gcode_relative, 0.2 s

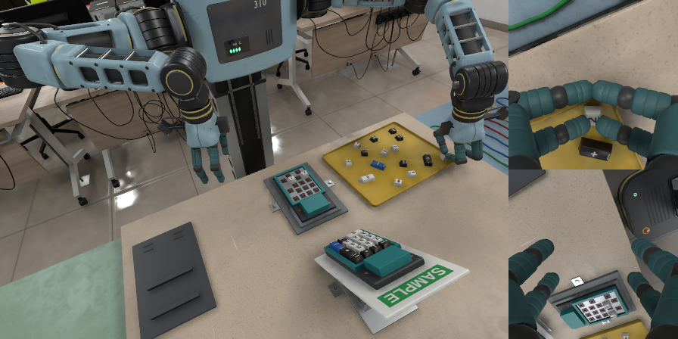R 369 -215 135, 0 0 -100, -90 43 0, 70, tips 19 -43 131, 19 43 131, -19 43 131, -19 -43 131. L 540 369 12, 6 16 -99, 93 -37 0, 0, tips 19 6 108, 19 -7 109, -19 -10 110, -19 10 110. Base. Camera 817 -248 543, -67 18 -72, 39 91 -13

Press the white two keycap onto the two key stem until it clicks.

T2 G91 G1 X-1.4 Y-6.1 Z17.5 A0.0 B0.0 C-2.6 S0.0
